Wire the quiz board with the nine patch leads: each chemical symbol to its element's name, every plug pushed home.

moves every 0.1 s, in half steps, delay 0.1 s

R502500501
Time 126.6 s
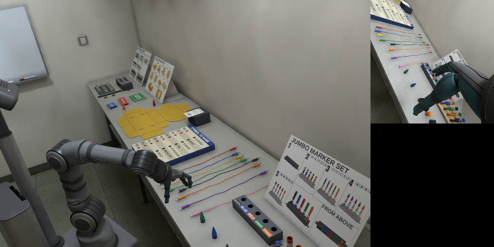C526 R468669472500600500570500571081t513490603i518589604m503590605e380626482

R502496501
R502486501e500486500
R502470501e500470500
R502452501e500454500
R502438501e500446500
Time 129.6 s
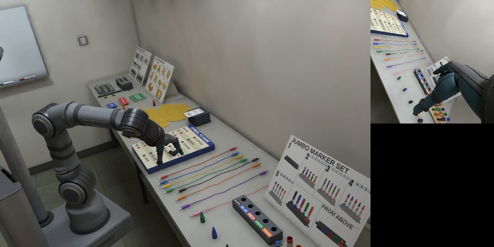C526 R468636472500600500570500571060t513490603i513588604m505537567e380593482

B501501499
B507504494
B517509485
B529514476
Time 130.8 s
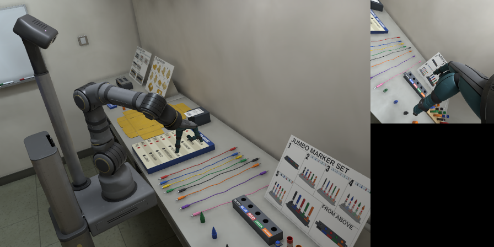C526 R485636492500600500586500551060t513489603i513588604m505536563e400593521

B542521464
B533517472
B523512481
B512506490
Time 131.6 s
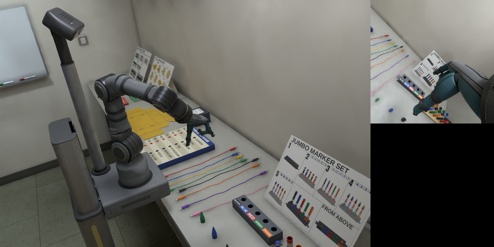C526 R493636499500600500591500541060t513489603i513588604m505536563e415593540

hold
hold
R503500503i500499500
R506506517503500499500t500506501i500494501
R509512536506500496500t500509499i500489494
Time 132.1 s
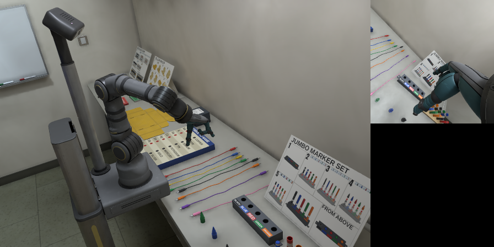C526 R493636499500600500591500541059t513490603i513586605m505536563e415593540

R514520557511502494500t500512495i500490491
R517528576514504493500t500513488i500492488
R521536597519506490500t500512488i500493489
R525544616522512487500t500511491i500490494
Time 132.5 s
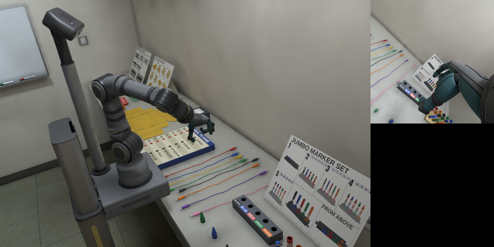C526 R495639506503600504591495540039t513503599i513573598m505536563e412593542

R529550632527516487500t501511496i501490497
R530556641531522487500t501509498
R532560646534528490500t501505500i501495500
R531564648533530492500t500501500i500495500
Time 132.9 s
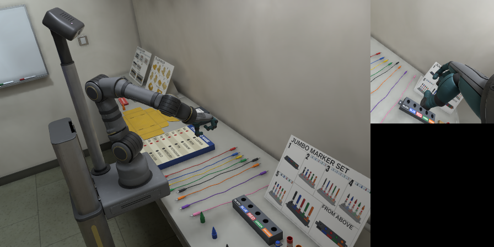C526 R500647529512597519594483530019t514517591i514561592m505536563e404594545

R530566650531534497500
R531568648530534499500t500501500i500498500
R531568648528536505500t500503500e512496498
R530568641526536506500t500500499i500498499
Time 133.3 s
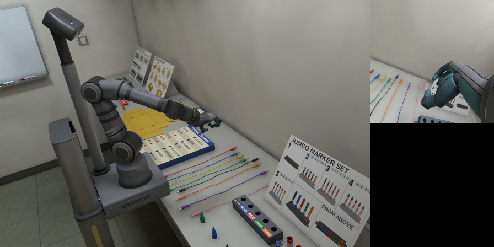C526 R506657553518593533597477509016t514518591i514557592m505536563e400595546

R524558617519530507500t500504498i501495498m500500498
R518546589513524505500t500500499i500499500m500501500
R514534566509518504500t500504499i500497499m500500499
R514528557507516503500t500501501i499503501m500500501
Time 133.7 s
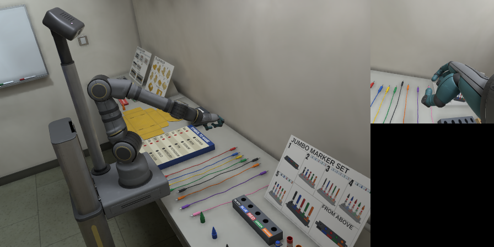C526 R510666571521590539598481491012t514521590i515555591m505536562e405594545

R513526553507516505500e533496509
R511524552507516505500e524500536
R510524549505516504500i500501500e517506561
R511526548505516504500
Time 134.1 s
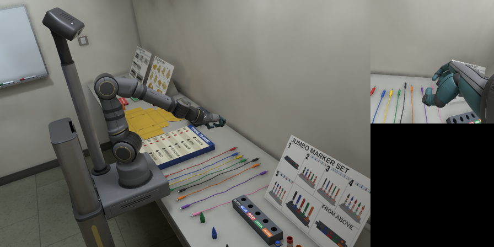C526 R512670580523589540597483482012t514522590i514557592m505536562e410593546

R511528548505516504500
R511530548505514504500
R509532547505514504500
R511536552505518504500
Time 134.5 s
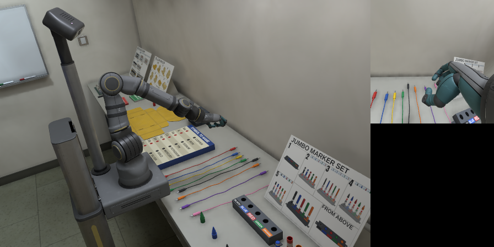C526 R513674587525588540595485474012t514522591i514557591m505536562e412595558

R516550578505530504500
R522570606507542505500
R526592624509552506500e534580630
R525608631509558504500e551590620
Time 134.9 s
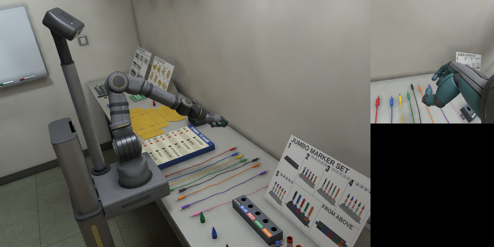C526 R517681600530587538590488458012t514522591i514557591m505536562e413601573

R522616627512562503500e557604611
R521620620513562501500
R515624607514562501500
R513624591514558501500
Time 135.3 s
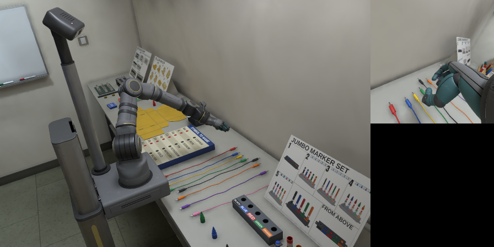C526 R521698620541586531571492430012t514522591i514557591m505536562e422616591

R510620573514552501500
R506610554512544503500
R505598536510532502500e553596519
R504584523507522503500
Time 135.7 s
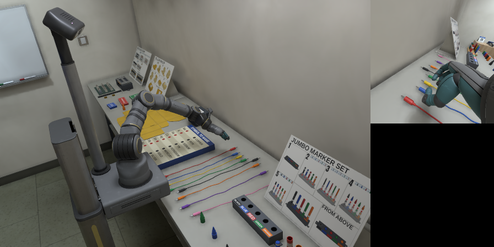C526 R523717631548584524548497412012t514522591i514557591m505536562e431637601

R503566514
R501550507
R501530503
hold
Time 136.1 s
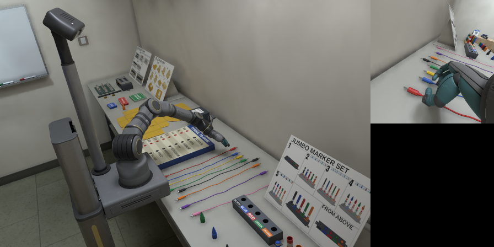C526 R523728634549584522541500409012t514522591i514557591m505536562e437648602

hold
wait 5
R503498497
hold
hold
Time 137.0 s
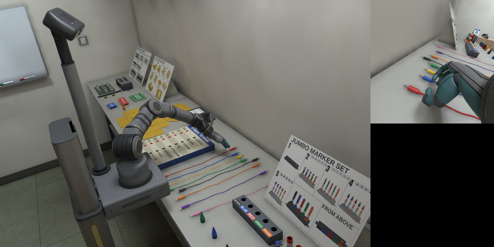C526 R524729634549584523542500409012t514522591i514557591m505536562e438649603

hold
R499496497
R496486494
R488470491
R481452484
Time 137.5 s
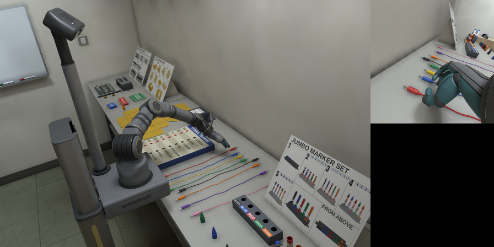C526 R523728633549584523542500409012t514522591i514557591m505536562e437648602

R468436477
R458422464
R447410455
R436398444
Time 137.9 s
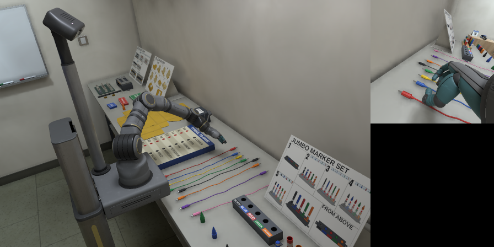C526 R518718630549584523542500409012t514522591i514557591m505536562e432639602

R427392434
R419390427
R417390422
R417392422
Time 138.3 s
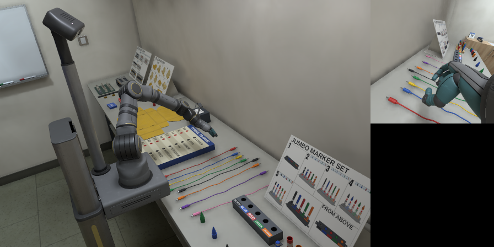C526 R507701620549584524542501409012t514522591i514557591m505536562e421621594

R419396422
R424404426
R429414431
R437426436
